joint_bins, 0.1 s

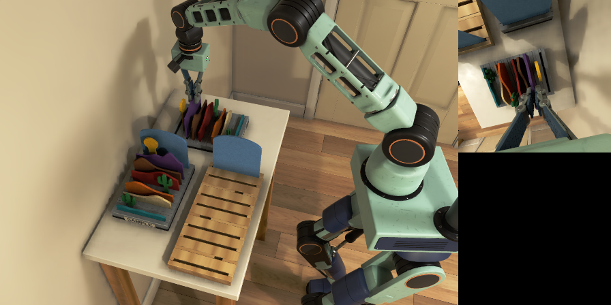R joints 23 50 -19 70 16 63 -118, 546 -338 927, 0 0 -100, 97 -24 0, 5. Torso joints 354. Base. Camera 414 662 1823, 1 -65 -76, -100 -3 0

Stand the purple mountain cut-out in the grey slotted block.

128 129 128 128 128 127 128 0 128 128 128 128
